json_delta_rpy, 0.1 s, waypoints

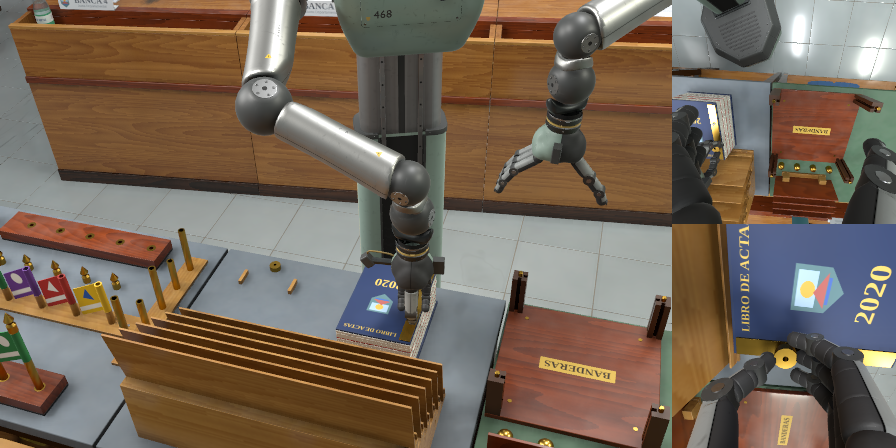R 525 -41 121, 0 1 -100, -98 19 0, 20, tips 0 -18 145, 23 13 146, 0 20 148, -23 13 146. L 427 225 303, -2 -4 -100, 38 92 -4, 126, tips 0 93 134, 23 -90 136, 0 -91 136, -23 -91 136. Base. Camera 1560 -166 1165, -78 -1 -62, 4 100 -6

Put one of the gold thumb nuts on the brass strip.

{"right": {"position": {"x": -0.2, "y": -0.1, "z": 0.2}, "rotation": {"roll": 0.0, "pitch": 0.3, "yaw": -51.3}, "grip": 0.04, "thumb": {"thumb_x": 0.0, "thumb_y": 3.0, "thumb_z": -1.0}, "index": {"index_x": 0.0, "index_y": 0.6, "index_z": 0.0}, "middle": {"middle_x": 0.0, "middle_y": -7.0, "middle_z": -2.0}, "ring": {"ring_x": 0.0, "ring_y": 0.6, "ring_z": 0.0}}, "left": {"position": {"x": 0.2, "y": -0.1, "z": -0.3}, "rotation": {"roll": 0.5, "pitch": 0.6, "yaw": 0.5}, "thumb": {"thumb_x": 0.0, "thumb_y": 0.1, "thumb_z": 0.0}, "index": {"index_x": 0.0, "index_y": 0.1, "index_z": 0.0}, "middle": {"middle_x": 0.0, "middle_y": 0.5, "middle_z": 0.6}, "ring": {"ring_x": 0.0, "ring_y": 0.1, "ring_z": 0.1}}, "base": {"forward": 0.2, "left": 0.0, "turn_left": 0.0}}
